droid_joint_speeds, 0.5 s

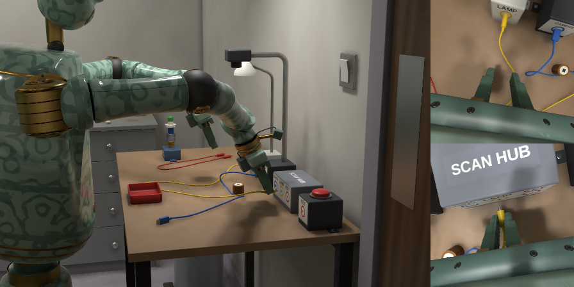R joints 105 -7 -121 62 -112 66 -123, 620 47 50, 41 1 -91, 1 -100 0, 10. L joints 103 68 -98 114 96 -84 75, 524 334 119, 37 1 -93, 1 -100 -1, 29. Torso joints 279. Base. Camera 191 -1355 503, 19 96 -22, 98 -20 -1

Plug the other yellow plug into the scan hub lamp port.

[-0.09, -0.08, 0.02, -0.32, 0.08, 0.00, -0.22, 1.00, 0.00, -0.01, 0.00, -0.01, 0.00, 0.01, -0.01, 0.74, 0.000, -0.001, 0.000, -0.001]
